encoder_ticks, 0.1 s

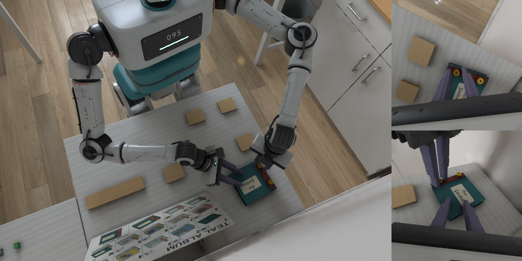R joints 37 24 -53 99 -140 54 5, 548 20 38, 49 56 -66, 75 -66 0, 35. L joints 91 19 -109 69 -82 73 163, 553 116 42, 0 0 -100, 92 40 0, 28. Torso joints 339. Base. Camera 681 -284 1024, -34 25 -90, 54 84 3
2470,2326,1445,3176,456,2662,2109,35,3088,2260,810,2838,1112,2880,3904,28,339,0,0,2048

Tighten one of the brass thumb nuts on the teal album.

2470,2325,1443,3172,457,2665,2108,35,3088,2260,810,2838,1112,2881,3904,0,339,0,0,2048
